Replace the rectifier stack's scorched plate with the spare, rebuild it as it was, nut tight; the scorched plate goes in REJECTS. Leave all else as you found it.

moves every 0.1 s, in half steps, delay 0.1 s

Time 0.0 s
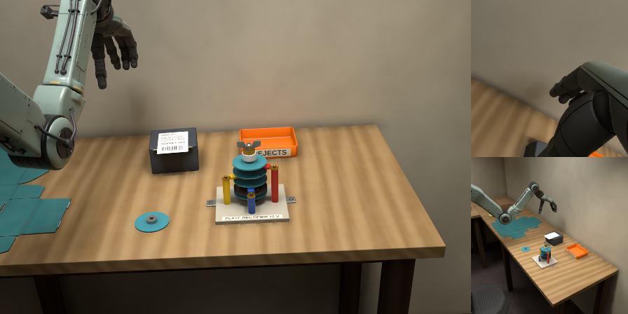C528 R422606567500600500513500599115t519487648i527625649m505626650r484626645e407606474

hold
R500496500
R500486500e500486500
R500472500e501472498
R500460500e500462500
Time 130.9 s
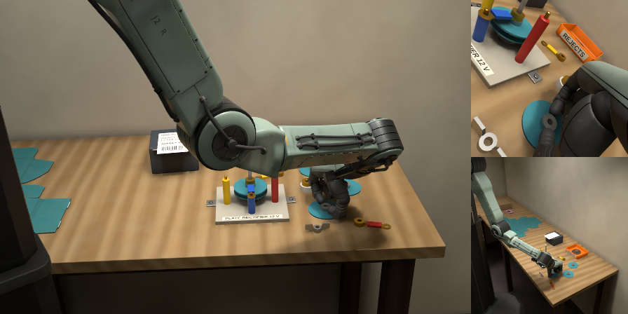C528 R545670503498600505462494592010t522535628i523577631m508552590r487548580e489588438

Ri501495500
Rt500502501i500495500
Rt500501500i500497499r500500499
Rt501507497i501492496m500500497r500500497
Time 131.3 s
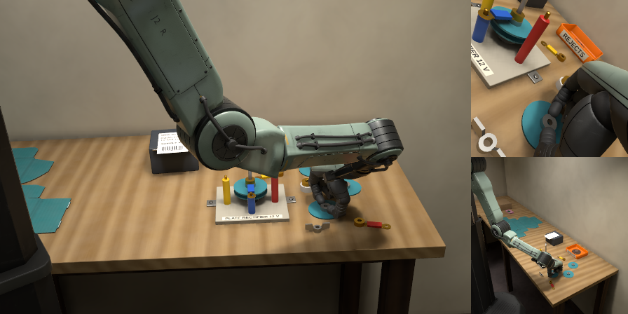C528 R545670503498600506462494592008t522536628i524573631m508552590r487548580e489588438

Rt502513494i503487492m500500496r500500496
Rt502514494i503487492
Rt502515494i503484492m500500496r500500496
Rm501500496
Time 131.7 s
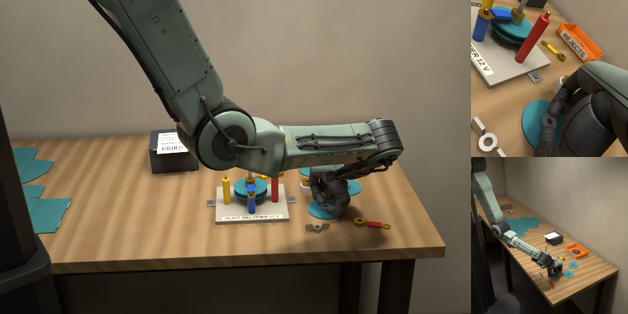C528 R545670503498600506462494592006t523537628i525573630m508552586r487548576e489588438

Rr500500497
Rm500500496r500501497
R498500499
R497482501m500500496r500501497
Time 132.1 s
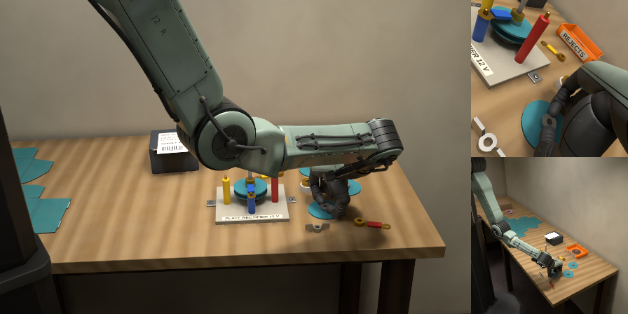C528 R545670503498600506462494592006t523537628i525573631m508552581r487549572e489588438

R495460502
R478438506t502516493m500501497r500501497
R457424511498500499500
R444416515
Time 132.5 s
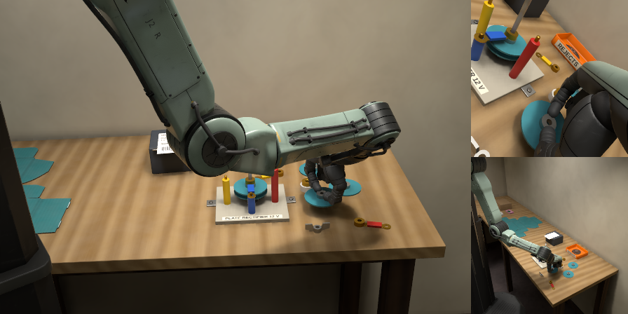C528 R540657505498600505462495592007t523537629i525572631m508553577r486550568e482591436

R440412517497500501500m500501499r500502499
R437412518497500501500
R435416519497500501500
R427422521497500501500
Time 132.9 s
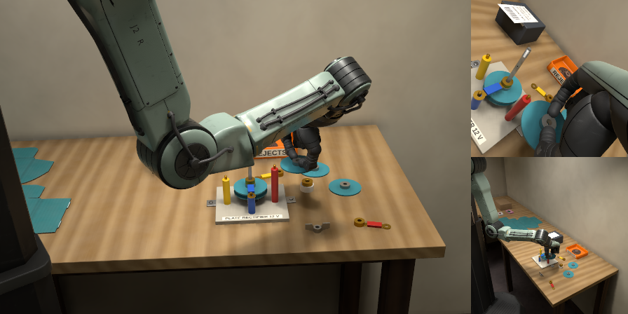C528 R526638508499600503462497592007t523537629i525572631m508554576r486552567e472593433

R418430523497500501500
R411448524496500500500
R414470523
R440500517497500501500
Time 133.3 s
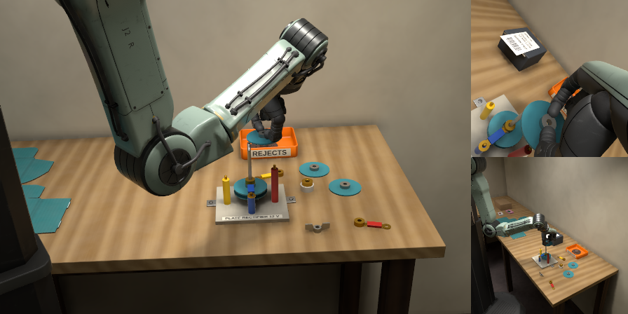C528 R507626514501600500462500593007t523537629i525572631m508554576r486552567e464595430

R473522508
R492522502
hold
hold
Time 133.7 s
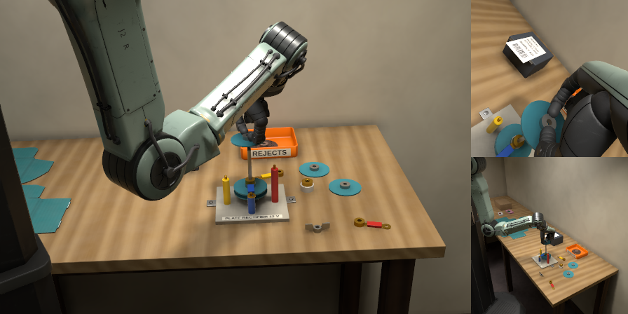C528 R503629515500600499462501593007t523537629i525572631m508554576r486552567e462595429

hold
R503502499504500505500
R503504499507500508500
R503508499
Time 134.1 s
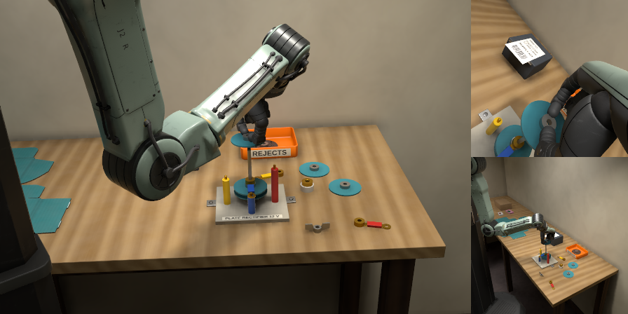C528 R504630515497600502462497592007t523537629i525572631m508554576r486552567e462595429

R502514501
R500516500
R498514499
R498508499
